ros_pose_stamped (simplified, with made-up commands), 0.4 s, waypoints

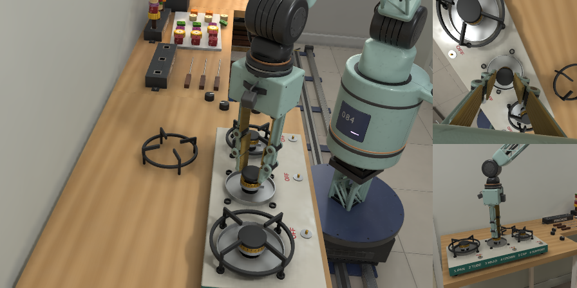R 833 192 130, 0 0 -100, 22 -97 0, 46. Base. Camera 1414 718 743, -54 -61 -59, -78 62 7
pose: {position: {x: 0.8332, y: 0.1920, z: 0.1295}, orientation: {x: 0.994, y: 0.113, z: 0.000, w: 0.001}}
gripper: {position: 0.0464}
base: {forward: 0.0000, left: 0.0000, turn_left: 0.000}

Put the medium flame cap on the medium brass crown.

pose: {position: {x: 0.8340, y: 0.1919, z: 0.1224}, orientation: {x: 0.994, y: 0.113, z: 0.000, w: 0.002}}
gripper: {position: 0.0389}
base: {forward: 0.0001, left: 0.0000, turn_left: 0.000}
